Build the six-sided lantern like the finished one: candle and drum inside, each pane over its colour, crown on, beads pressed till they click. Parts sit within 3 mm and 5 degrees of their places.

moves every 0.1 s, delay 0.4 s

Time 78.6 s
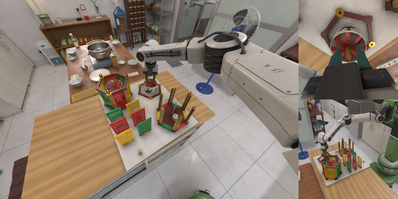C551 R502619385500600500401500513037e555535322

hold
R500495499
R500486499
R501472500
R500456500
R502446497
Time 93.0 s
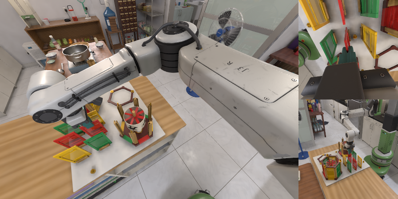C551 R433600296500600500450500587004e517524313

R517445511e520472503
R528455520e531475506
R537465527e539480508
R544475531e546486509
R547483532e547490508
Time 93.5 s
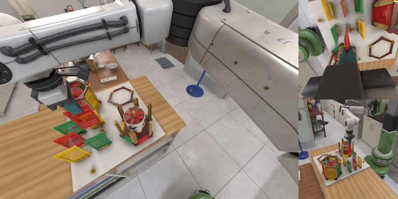C551 R437570299499600500450500587004e522508314

R547491533
R545496531
R538501526
R528504520e527502501
R516507512
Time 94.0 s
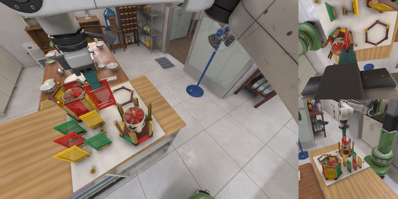C551 R457557313499600500450500587004e541501317

R508508505
R502505501
hold
R500500500
hold
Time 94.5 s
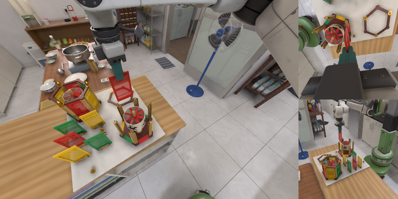C551 R472559323500600499450500587004e559502319

R500501500
R500505501
R499510501
R499513501
R499512500
R500510500
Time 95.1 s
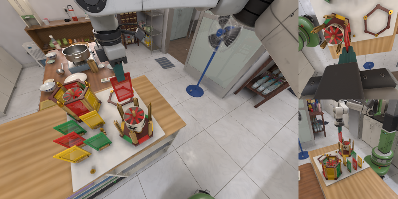C551 R472560324500600500450500587004e559503319

R500509500500499500500
R500507500
R500505500
hold
hold
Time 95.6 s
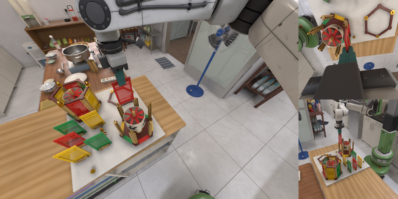C551 R472567324500600499450500586004e559507320

hold
R500509499e501500500
R500520499e501506501
R500534500
R500545500
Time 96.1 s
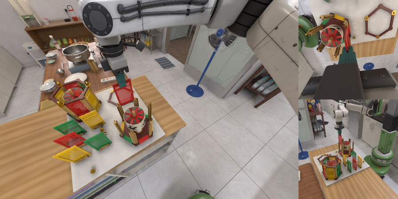C551 R472568324500600499449500586004e559508320

R500550500
R500548500e499525502
R500539500e498520502
R500528500
R501517500
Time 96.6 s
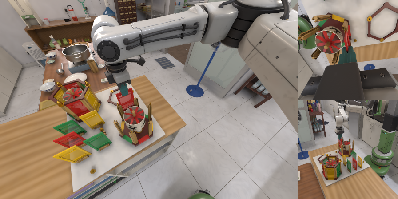C551 R472587324500600499449501586004e558518322

R500512500
R500504500
hold
hold
R500500500
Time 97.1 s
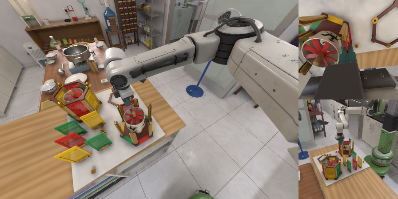C551 R472603324500600499449500586004e557527322

hold
hold
hold
hold
hold
hold
hold
R500500500500500500518
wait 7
R500497500
R500490500
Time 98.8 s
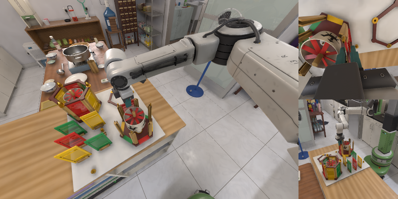C551 R472603324500600499450500586022e557528322

R501481499
R501473499
R498469499
R489475496e490483499
R478484491
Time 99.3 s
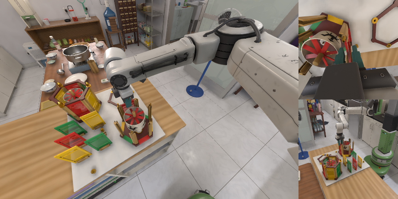C551 R472601324500600499450500586022e557527322

R462493485
R450499481
R443505478e444506492
R443508478501500500500e442504487
R443510478e443507484
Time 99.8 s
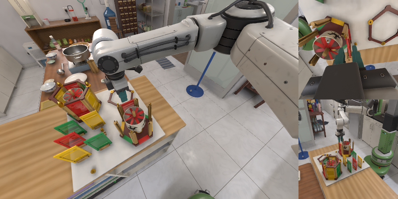C551 R466587322500600500450500586022e549519322

R443511477e444511479
R443510478e444511475
R444514478e446513471
R446512480e447510466
R451516481e453514464
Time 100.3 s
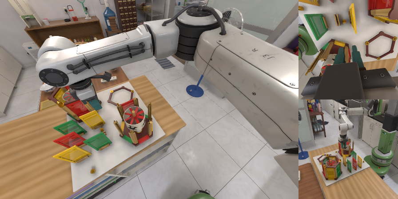C551 R436592310500600500450500586022e519523314

R461514485e461511467
R472513489
R484515495
R494520498
R499517500
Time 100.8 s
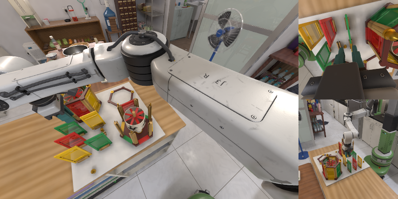C551 R410598300501600500449501586022e496529300

R500513500
R500507500
hold
hold
hold
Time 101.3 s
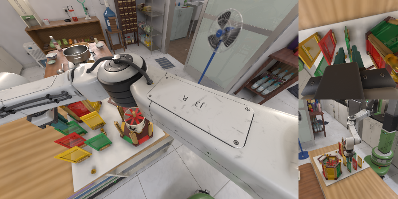C551 R402607297500600500450500586022e487535292

hold
R500499500500501500478
hold
R500500500500500500500
hold
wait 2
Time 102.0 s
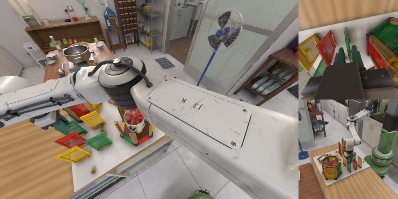C551 R402609297500600500450500587022e487536291

hold
hold
R500497501
R500490501
R500480501
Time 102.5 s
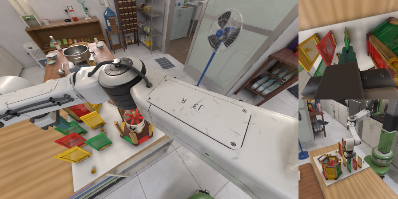C551 R402609297500600500450500587004e487536291

R500466500e504479506
R503456500501501501500e506472510
R515453498500505500500
R528456497500511500500
R541461496500518499500
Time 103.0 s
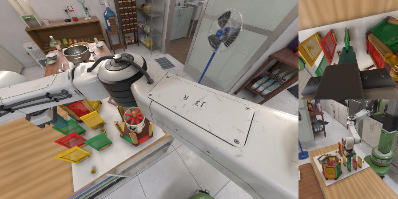C551 R402601297500600500450500587004e488531293

R548466495499524499500e543473530
R552470494499527500500e547473528
R555473494499528500500e547475524
R556475494499528499500e549477520
R556477494499528499500e549477516
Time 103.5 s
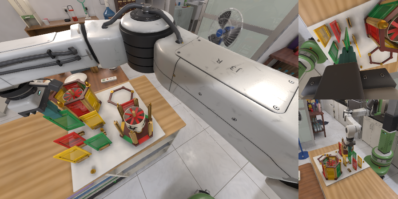C551 R418578296500600501473499596004e504516306

R557479493499528499500e551479513
R557480493499527499500e551478509
R554483494499524499500e549479505
R549486495499519500500e546482502
R540491496499512500500
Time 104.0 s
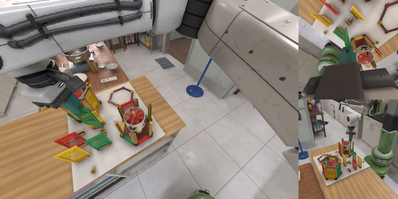C551 R447566293500600501523499597004e530504316

R530495496
R517501497499502499500
R507504499
R502504500
hold
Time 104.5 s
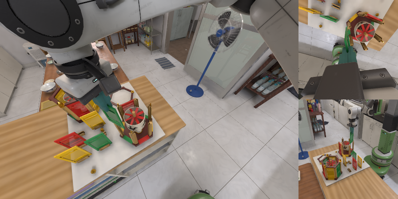C551 R471560290500600500549500587004e552496317

hold
R500501500
R500507500
R500514501
R500516501
R500513500
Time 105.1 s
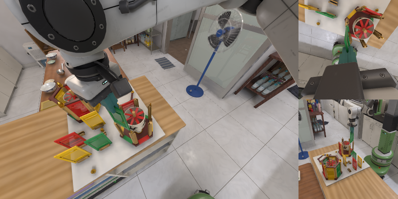C551 R472561290501600500550500587004e554497317

R500510500
R500508500
hold
R500501500
hold
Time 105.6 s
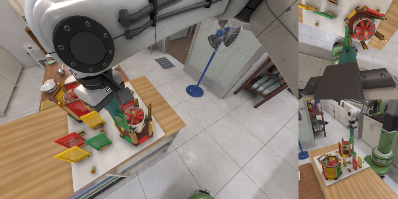C551 R472568290501600500550500587004e553501319

R500500500
R500501500
R500509500
R500519500e498508502
R500533499e497516504
R500544499e495524505
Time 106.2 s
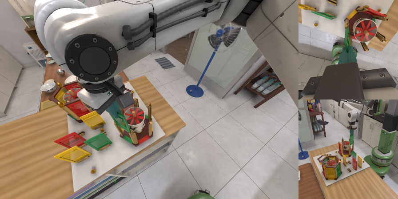C551 R472569291501600500550500587004e553502319

R500550500
R500548500
R501539500
R501528499
R500517500
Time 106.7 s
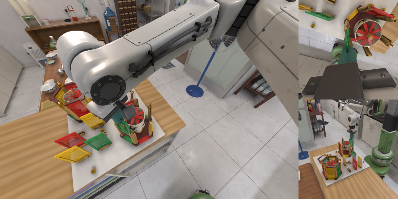C551 R472585291501600500550500587004e551513321

R500510500
R500504500
hold
hold
R500500500500499500518
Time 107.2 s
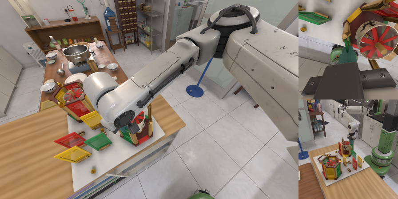C551 R472602291501600500550500587004e550523322

Re500497500
R500500500500500500500
hold
hold
hold
hold
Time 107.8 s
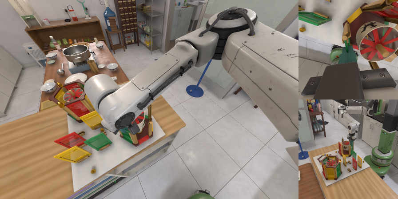C551 R472602291500600500549500587004e550522322

hold
R500494500
R500486500
R500476500
R500469499
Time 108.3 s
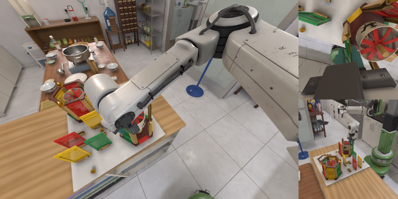C551 R472602291501600500549500587022e550522322

R495470497500499500500e498478498
R486478494500497500500
R472489489500489500500
R458499483500479500500
R451506480500471500500
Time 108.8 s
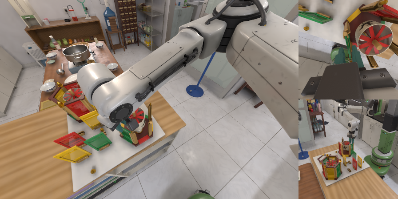C551 R472593291500600500549500587022e551516321

R449510479500467500500e447509487
R449512480500466500500
R449513480500466501500
R451515480500467501500
R453516481500469501500e455514476
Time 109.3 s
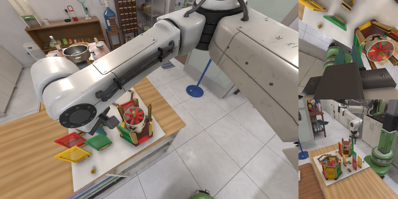C551 R453589283500600500518500598022e528516317

R459516484501475501500e462512477
R467515487501484501500e471510480
R478516492500492501500
R488519496
R496518499
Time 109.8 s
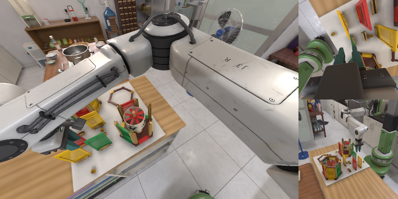C551 R427597273501600500460501591022e503524306

R499516500
R500511500
hold
hold
hold
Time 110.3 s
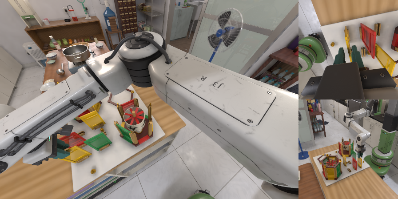C551 R419605269500600500450500586022e497529301

hold
R501500499
R501500498
R501500498
hold
hold
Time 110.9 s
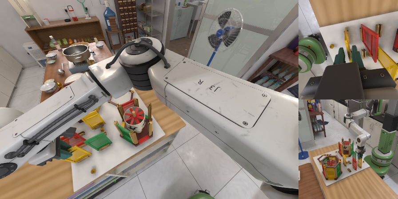C551 R419608269500600500450500587022e497531301

hold
R500499500500500500478
hold
hold
hold
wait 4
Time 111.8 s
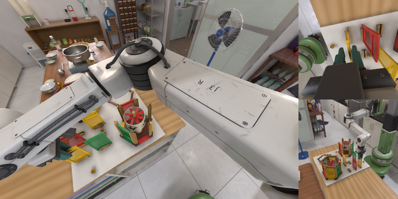C551 R419608269500600500450500587020e497531301

R501495500
R500486500
R500471500
R500454500
R500443500e501465500
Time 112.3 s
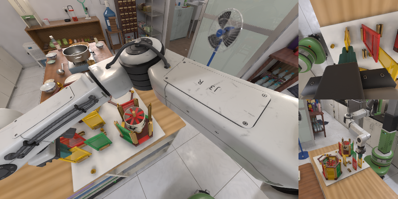C551 R419608269500600500450500587004e497531301

R500439499e501460498
R503443501500499499500e505464499
R507449506500497499500e510471502
R516457514500489500500
R529465525500478500500
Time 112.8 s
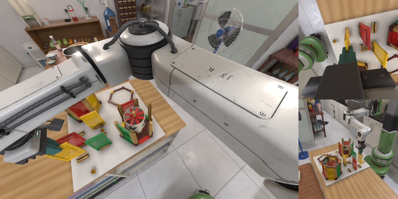C551 R419587269499600500450500587004e499517302

R539474533500470499500
R542481537500467499500e545494523
R543487538500466500500e548497522
R544491538500465500500e549502520
R544494537500466499500e548506517
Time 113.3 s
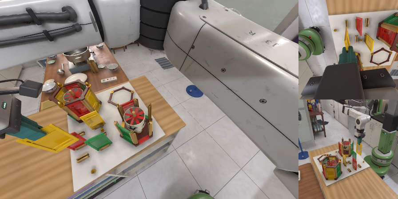C551 R428564277499600500432500573004e511507309

R542497536500469499500e546508514
R537499532500476500500e540507510
R530503526500485500500e533507507
R521505518500492499500e522506504
R511506510
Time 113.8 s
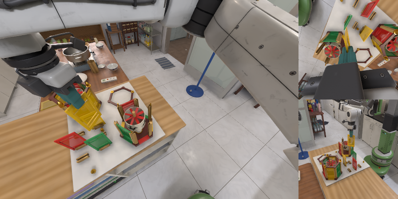C551 R451558296500600500402500520004e537508318

R504506503500499500500
hold
hold
R500500500
hold
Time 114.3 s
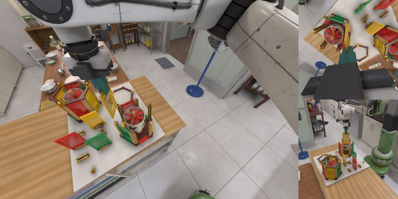C551 R463560307500600499400500500004e548511320

R500504500
R500511501
R500516501
R500515500
R500511500
R500509500
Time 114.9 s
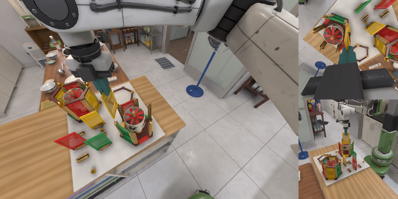C551 R463562307500600499400500500004e548513321

R500506500
R500503500
hold
hold
hold
